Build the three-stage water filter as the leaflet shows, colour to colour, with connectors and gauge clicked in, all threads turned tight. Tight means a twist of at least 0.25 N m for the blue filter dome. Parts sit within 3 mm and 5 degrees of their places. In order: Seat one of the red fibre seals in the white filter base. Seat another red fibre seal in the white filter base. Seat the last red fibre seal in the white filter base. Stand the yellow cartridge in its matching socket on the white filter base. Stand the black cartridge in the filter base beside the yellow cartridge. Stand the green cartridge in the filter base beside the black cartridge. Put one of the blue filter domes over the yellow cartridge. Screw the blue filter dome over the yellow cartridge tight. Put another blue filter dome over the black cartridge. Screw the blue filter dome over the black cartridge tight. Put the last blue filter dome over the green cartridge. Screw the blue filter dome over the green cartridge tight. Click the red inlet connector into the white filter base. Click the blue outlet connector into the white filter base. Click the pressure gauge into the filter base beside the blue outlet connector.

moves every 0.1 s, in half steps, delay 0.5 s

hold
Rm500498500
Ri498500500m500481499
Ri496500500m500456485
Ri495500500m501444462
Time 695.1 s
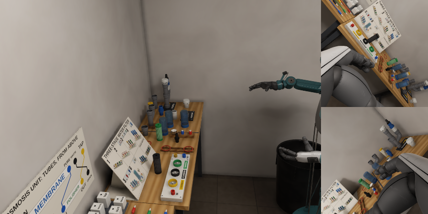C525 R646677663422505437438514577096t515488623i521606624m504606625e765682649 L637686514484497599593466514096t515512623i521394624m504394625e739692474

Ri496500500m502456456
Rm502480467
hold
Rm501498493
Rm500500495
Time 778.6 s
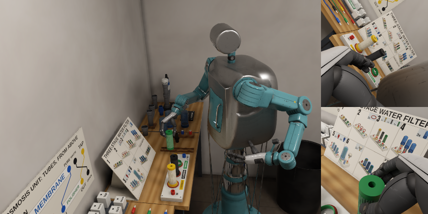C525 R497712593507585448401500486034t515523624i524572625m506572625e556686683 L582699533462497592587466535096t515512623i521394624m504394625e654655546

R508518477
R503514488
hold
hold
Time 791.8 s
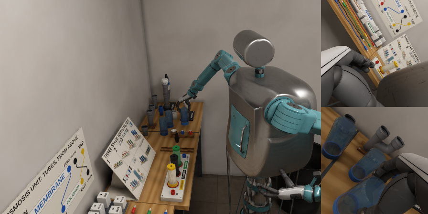C525 R524718694500600500407500536051t515513624i525579625m507578625e588618660 L597699474462497592587466535096t515512623i521394624m504394625e670655488

R483442404498452499500e523468492
R481440403498450499500e515468492
R483442404498450499500e508470492
R483442404498450501500e504474493
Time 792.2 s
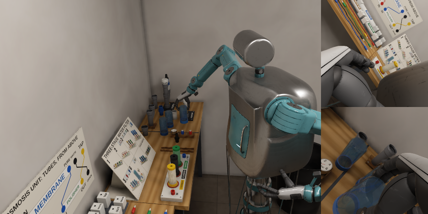C525 R522710683500600501401500513051t515513624i524579625m507578625e591611659 L597699474462497592587466535096t515512623i521394624m504394625e670655488

R481440403498450501500e500478494
R481440403500450500500e493486496
R483442404500450500500e490490497
R483442404498450499500e485496500
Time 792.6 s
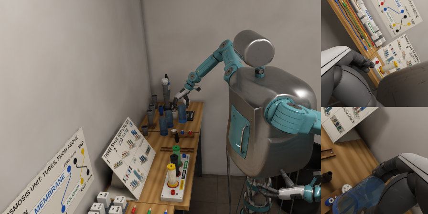C525 R518697662500600501403501477051t515513624i524579625m507578625e594604657 L597699474462497592587466535096t515512623i521394624m504394625e670655488

R481442403498450499500
R479446401498448499500
R480454399498446499500
R481466395498444499500
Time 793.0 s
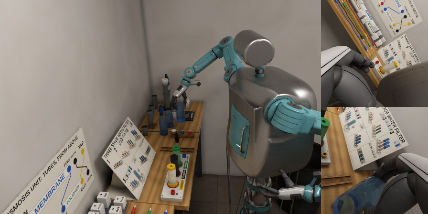C525 R514685642500600501417501444051t515513624i524579625m507578625e594600656 L597699474462497592587466535096t515512623i521394624m504394625e670655488

R480480391498444499500
R478494390500444500500
R478508390499444502500
R478518390498446501500e387654465
